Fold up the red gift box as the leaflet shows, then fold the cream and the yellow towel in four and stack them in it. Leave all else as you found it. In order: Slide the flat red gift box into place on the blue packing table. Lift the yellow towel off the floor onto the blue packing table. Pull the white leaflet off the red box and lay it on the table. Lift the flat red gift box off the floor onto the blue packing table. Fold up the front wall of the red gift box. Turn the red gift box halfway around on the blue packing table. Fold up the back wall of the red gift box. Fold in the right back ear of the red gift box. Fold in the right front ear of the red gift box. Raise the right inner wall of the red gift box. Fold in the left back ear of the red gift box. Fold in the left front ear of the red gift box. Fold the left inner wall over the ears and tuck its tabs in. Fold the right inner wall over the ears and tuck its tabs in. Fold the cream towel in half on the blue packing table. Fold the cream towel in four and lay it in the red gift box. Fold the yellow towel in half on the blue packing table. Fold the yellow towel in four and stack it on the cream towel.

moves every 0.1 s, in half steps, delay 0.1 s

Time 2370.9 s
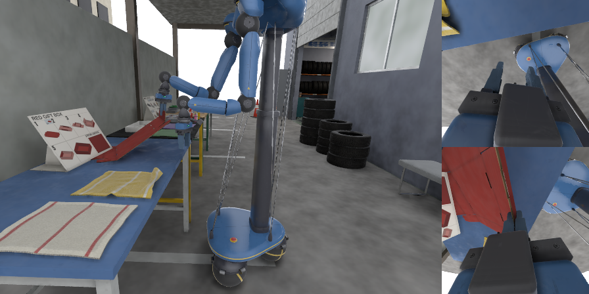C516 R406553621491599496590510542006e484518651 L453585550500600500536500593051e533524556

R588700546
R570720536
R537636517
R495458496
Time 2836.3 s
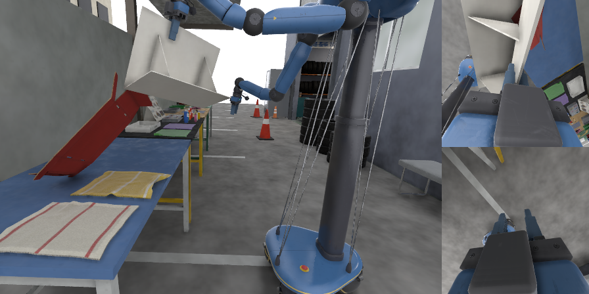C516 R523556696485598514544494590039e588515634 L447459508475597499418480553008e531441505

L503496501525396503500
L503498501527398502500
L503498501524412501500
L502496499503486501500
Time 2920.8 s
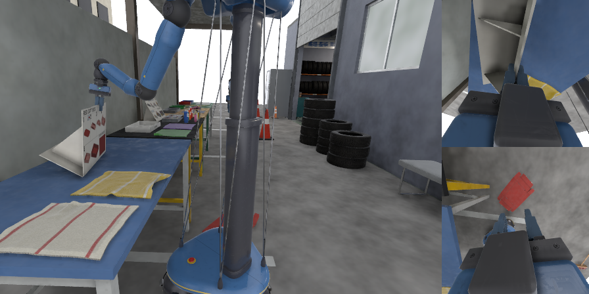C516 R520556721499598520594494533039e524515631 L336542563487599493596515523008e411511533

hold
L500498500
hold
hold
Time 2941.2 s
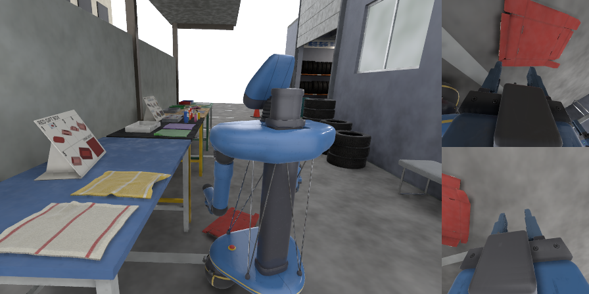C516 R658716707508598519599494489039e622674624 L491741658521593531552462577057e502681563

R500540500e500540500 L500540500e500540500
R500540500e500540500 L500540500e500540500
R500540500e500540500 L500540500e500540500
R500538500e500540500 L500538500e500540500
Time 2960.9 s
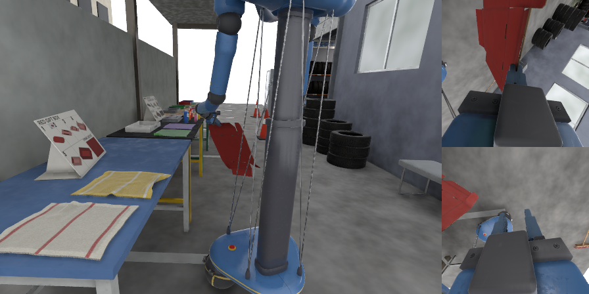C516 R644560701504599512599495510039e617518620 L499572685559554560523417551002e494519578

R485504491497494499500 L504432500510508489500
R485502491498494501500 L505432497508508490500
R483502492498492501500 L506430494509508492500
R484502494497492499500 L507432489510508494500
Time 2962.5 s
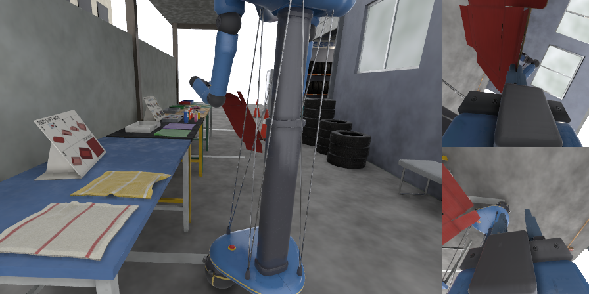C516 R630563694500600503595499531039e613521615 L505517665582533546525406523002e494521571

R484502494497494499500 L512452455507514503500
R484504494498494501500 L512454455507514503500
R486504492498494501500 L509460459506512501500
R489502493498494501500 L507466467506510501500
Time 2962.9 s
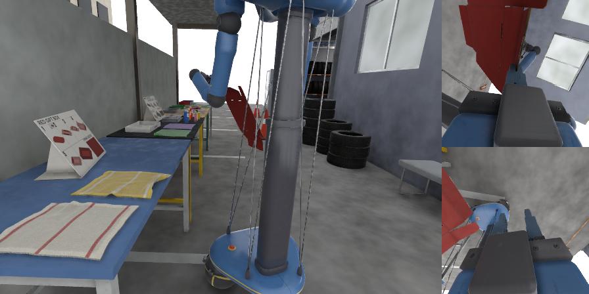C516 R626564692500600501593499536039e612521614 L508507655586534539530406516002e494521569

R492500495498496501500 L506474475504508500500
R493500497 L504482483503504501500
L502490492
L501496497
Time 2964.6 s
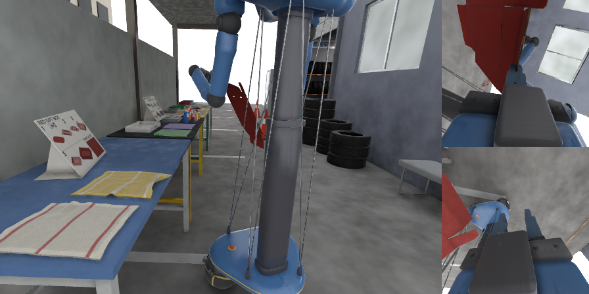C516 R625564692500600501593500537039e611521614 L508502651588531537529405512002e493521569

L490482504506500487500
L487480506508498486500
L487476506508498486500
L487476506506498484500
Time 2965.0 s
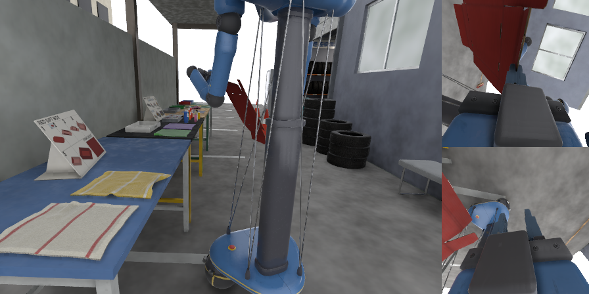C516 R625564692500600501593500537039e611521614 L505498652590522538520402508002e492521570

L487478506506498484500
L487478506508498483500
L487480506508500486500
L489482505504500488500
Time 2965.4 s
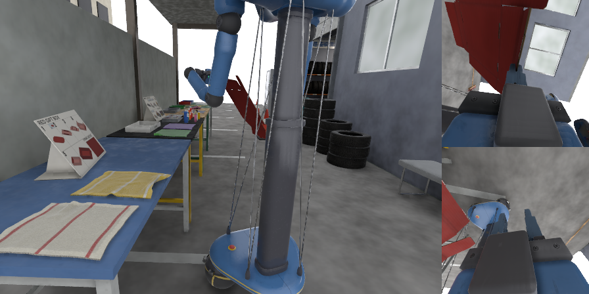C516 R625564692500600501593500537039e611521614 L503494654591509540508400504002e490521570

L492486503504498491500
L497492502503498493500
hold
hold
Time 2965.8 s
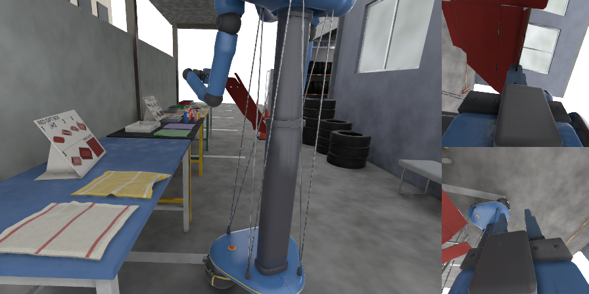C516 R625564692500600501593500537039e611521614 L501491655591503541503400501002e490520570

hold
hold
hold
hold
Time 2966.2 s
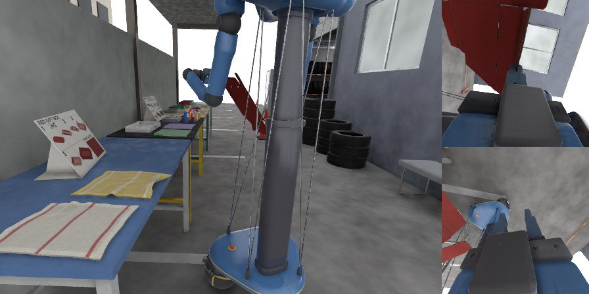C516 R625564692500600501593500537039e611521614 L501491655591503541503400501002e490520570

B501500502
B504499507
B507497514
R499500503499498498500 B511495521
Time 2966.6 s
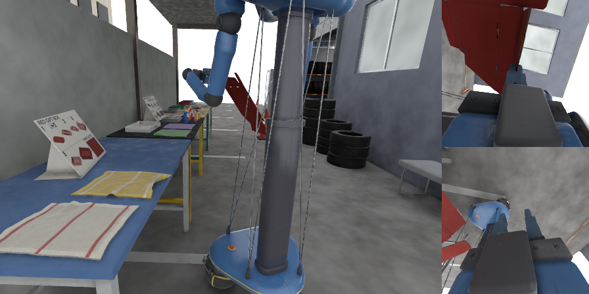C516 R623564693500600501592500539039e610521617 L500491654591503542503400501002e490520570

B514494527
B518493533
B521492539
R500500500 B523491545
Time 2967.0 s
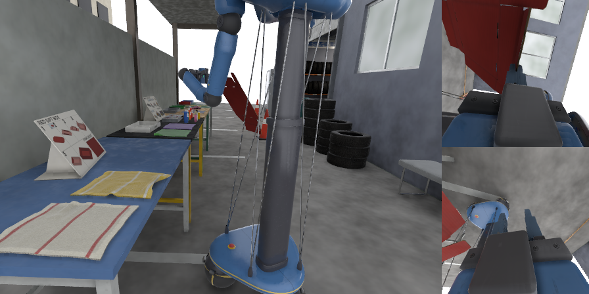C516 R609564706500600500588500548039e603521629 L490491656586503550503400502002e488520571

B526490551
B529489555
B531488559
B533487563
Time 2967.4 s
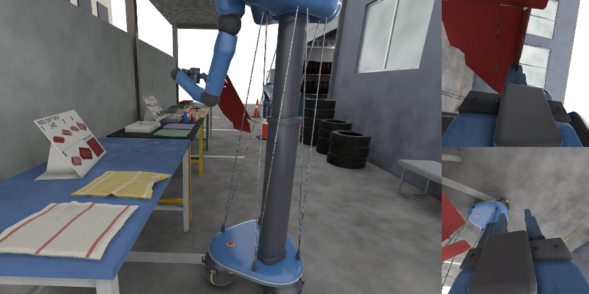C516 R587564721500600500581500559039e592521643 L476491655579503562503400502002e485520571

B534487566
B536487569
B537486571
B538486572
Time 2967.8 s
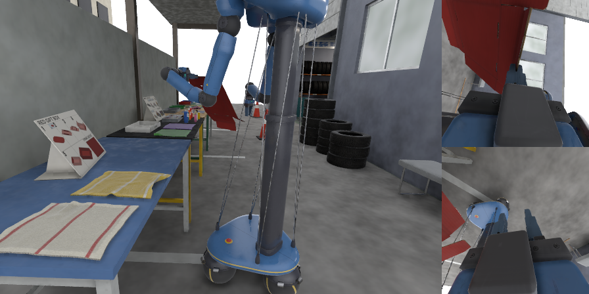C516 R545565741500600500565500576039e565521668 L452491651563503578502400503002e480520571

B538486573
L499498498 B538486574
B538486573
B537486571
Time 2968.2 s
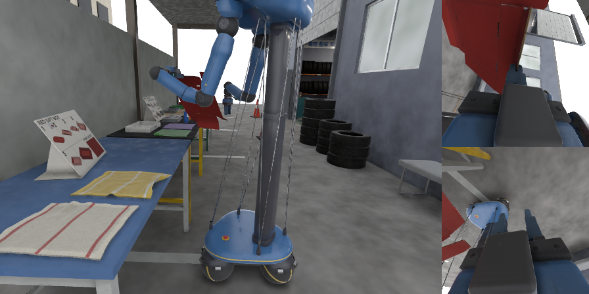C516 R501565750500600500546500589039e537521683 L431491641543503590501400503002e476520569

B536486569
B535487567
B533488564
B531488560
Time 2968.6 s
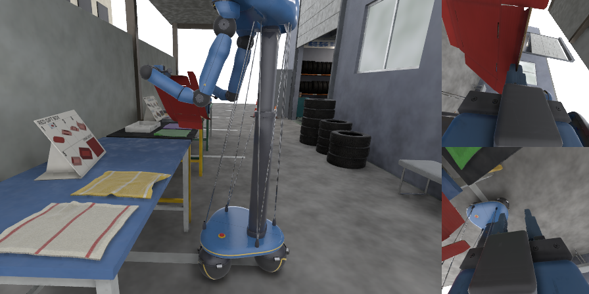C516 R459565749500600500526500597039e509521691 L413491628523503597501400503002e472520567

B529488557
B527489552
B524491546
B521492541
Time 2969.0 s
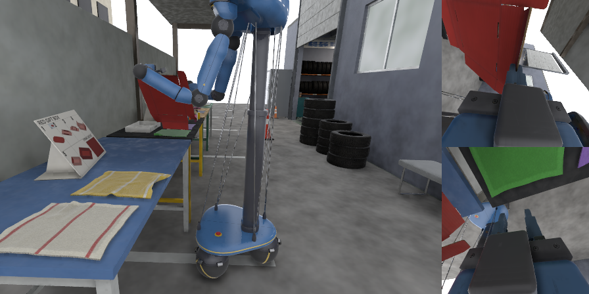C516 R429565743500600500511500599039e491521693 L402491616508503600500400503002e470520566

B518492535
B515493529
B511495522
B507497516
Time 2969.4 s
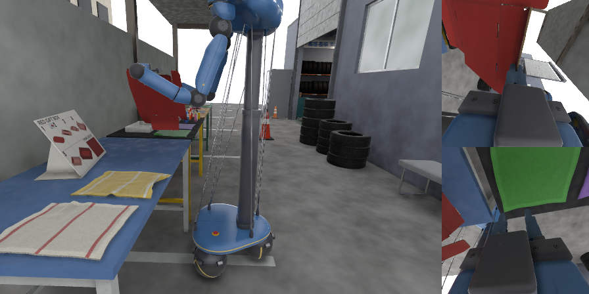C516 R407565735500600500499500600039e473521693 L395491606496503600500400503002e469520564

B504498509
hold
hold
hold
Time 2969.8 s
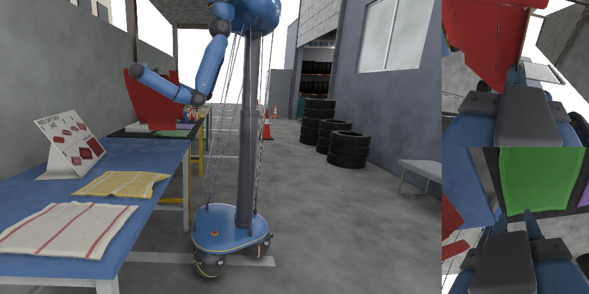C516 R403564733500600500497500600039e471521693 L394491604494503600500400503002e469520564

hold
hold
L501508502
L504518502
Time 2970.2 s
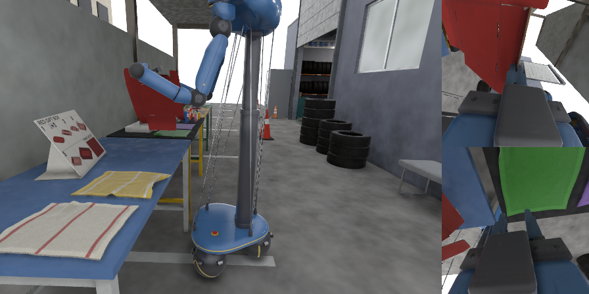C516 R403564733500600500497500600039e471521693 L394491604494503600500400503002e469521564

L505528504
L506536506500502500500
L509546506
L510554505500502500500
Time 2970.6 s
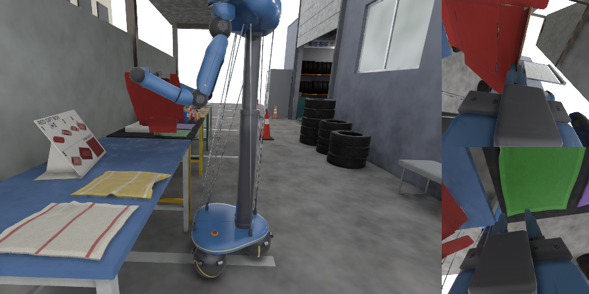C516 R403564733500600500497500600039e471521693 L395499605495503600500400503002e472522565

L509558499
L507558489497502499500
L505556478
L502552470496500500500
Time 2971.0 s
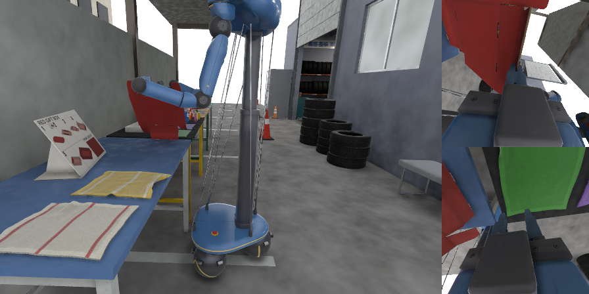C516 R403564733500600500497500600039e471521693 L397511604496505600500400505002e475522565

L503550463493500500500
L502546458493500500500
L501544457493500500500
L502544458492500498500
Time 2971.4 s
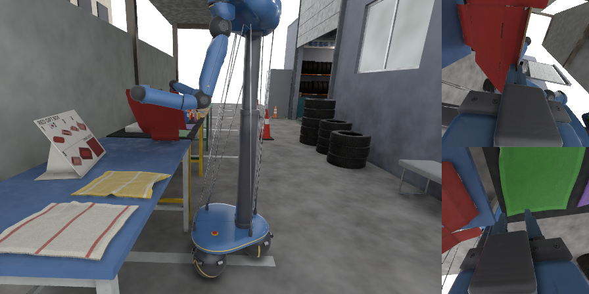C516 R403564733500600500497500600039e471521693 L397523595496509599500400509002e475522563

L502544458490500499500
L504546457488500500500
L502548458487500499500
L501548461485500498500
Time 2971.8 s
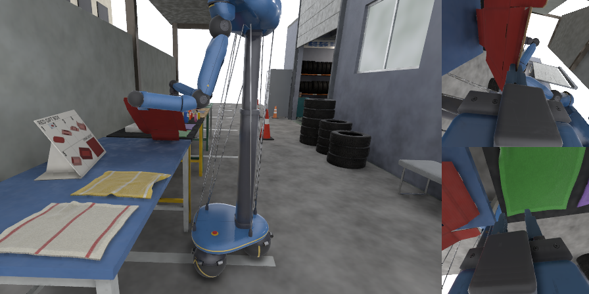C516 R403564733500600500497500600039e471521693 L398531587496516599500401516002e473521561

L501550461483500499500
L503550463481500500500
L503546467480500498500
L502542473477500498500
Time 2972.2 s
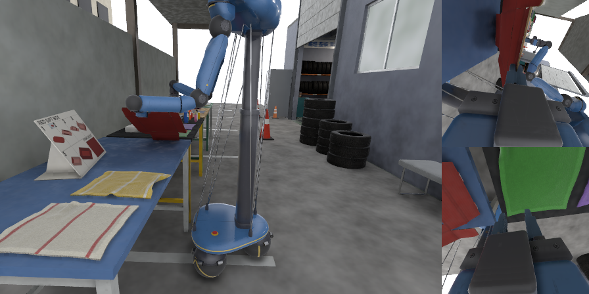C516 R403564733500600500497500600039e471521693 L398544577496530595499405530002e471520558

L502540477477500498500
L502536480478500499500
L501534483478500499500
L500534486478500499500
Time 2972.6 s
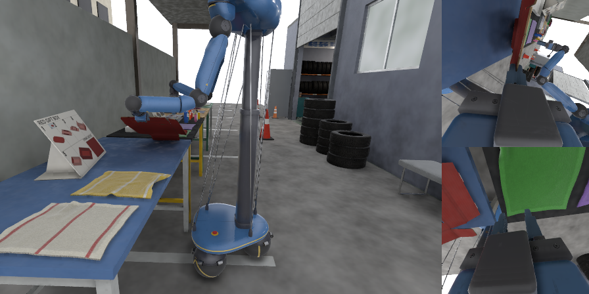C516 R403564733500600500497500600039e471521693 L398553572497545589498411545002e471520557

L501534487478500499500
L501532487478500499500
L500530488478500499500
L501530490478500499500
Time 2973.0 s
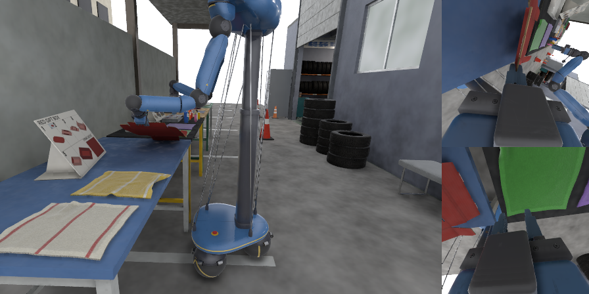C516 R403564733500600500497500600039e471521693 L398560569497559580498420559002e471521558

L502532492478500499500
L502532492479500497500
L500530493479500497500
L501530494478500499500
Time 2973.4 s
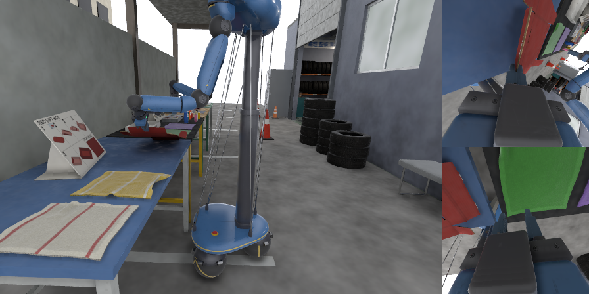C516 R403564733500600500497500600039e471521693 L398567567498572570497430571002e472521560

L501530494478500499500
L500528496478500499500
L500528496478500499500
L501530497478500499500
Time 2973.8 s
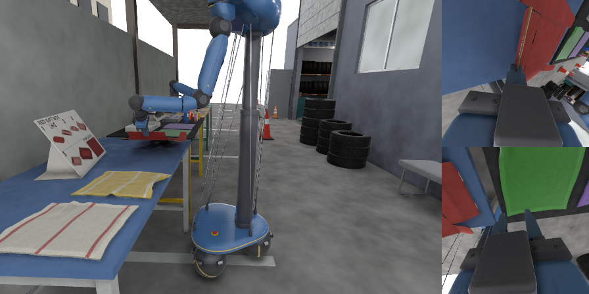C516 R403564733500600500497500600039e471521693 L398574566498582557497443582002e474522562

L501532497477500498500
L501530497477500498500
L502530499478500499500
L502530499478500499500
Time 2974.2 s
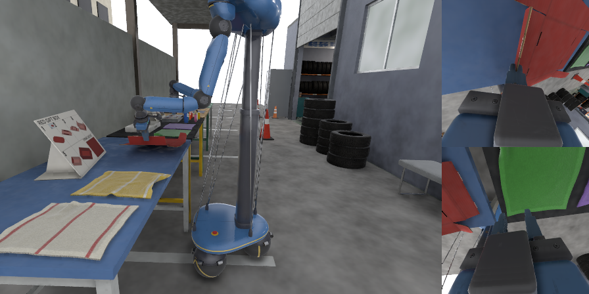C516 R403564733500600500497500600039e471521693 L398581565498590543496457590002e476522565

L500530500478500499500
L499530503478500499500
L501530502477500498500
L501530502477500498500
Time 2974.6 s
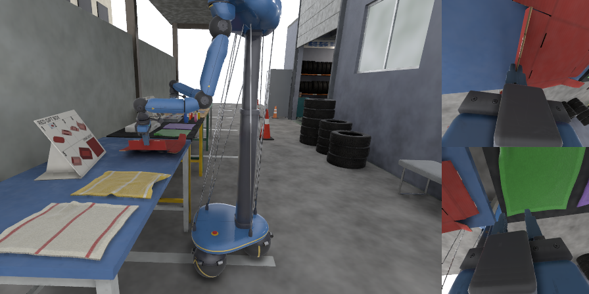C516 R403564733500600500497500600039e471521693 L398588566499596528496472596002e477523567

L499528503478500499500
L500528504480500498500
L500524504482500497500
L499520503484500501500
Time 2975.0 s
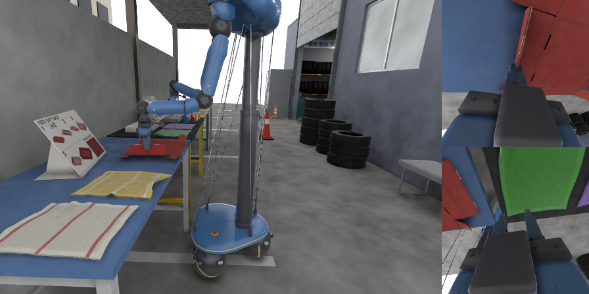C516 R403564733500600500497500600039e471521693 L399594566500599512496488599002e477523569

L501514502488500500500
L501510502490500499500
L500506500
hold
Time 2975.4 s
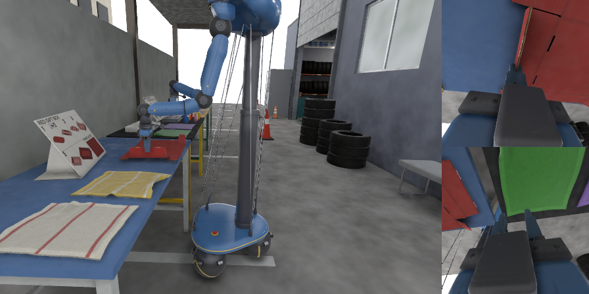C516 R403564733500600500497500600039e471521693 L398597567500600504496496600002e476523570

L500500500
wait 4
L501500502
hold
hold
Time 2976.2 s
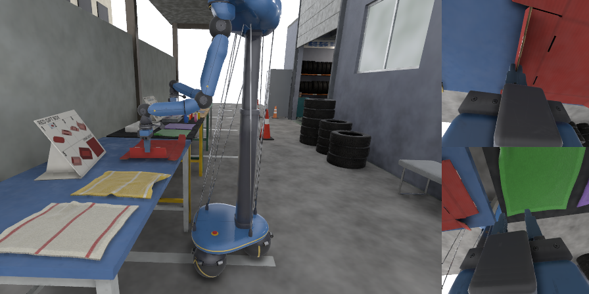C516 R403564733500600500497500600039e471521693 L399597567500600504496496600002e477523570

hold
R500498500
Re498510501 L500498500e504510500
Re497520502 Le506522501
Re495528503 L500500500498500501500e507530500
